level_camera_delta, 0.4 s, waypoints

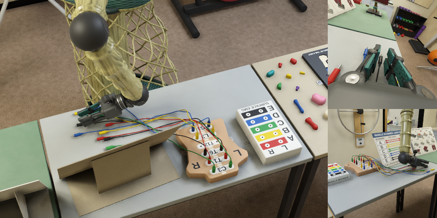R -343 1423 1237, -92 35 -20, -21 0 98, 20. Camera 1464, -2 74 67, 100 2 0

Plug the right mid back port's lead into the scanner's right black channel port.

R488515500500501500500
